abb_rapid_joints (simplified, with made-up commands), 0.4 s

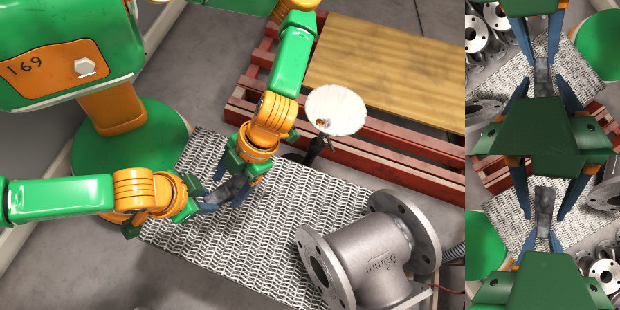R joints 83 -7 -106 72 98 -51 -25, 323 145 432, -7 41 -91, 99 17 0, 27. L joints 39 72 -56 115 87 -66 -44, 316 189 430, 6 -38 -92, -98 -19 1, 56. Torso joints 375. Camera 513 120 1036, -39 16 -90, 38 92 0
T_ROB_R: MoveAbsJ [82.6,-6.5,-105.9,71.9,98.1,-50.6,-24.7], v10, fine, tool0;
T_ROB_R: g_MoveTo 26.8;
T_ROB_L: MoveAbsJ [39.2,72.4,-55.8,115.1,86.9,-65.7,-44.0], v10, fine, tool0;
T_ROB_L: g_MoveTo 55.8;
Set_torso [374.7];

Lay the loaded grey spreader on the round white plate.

T_ROB_R: g_MoveTo 0.2;
T_ROB_L: MoveAbsJ [38.0,73.0,-55.6,115.0,88.2,-63.2,-45.4], v20, fine, tool0;
T_ROB_L: g_MoveTo 15.8;
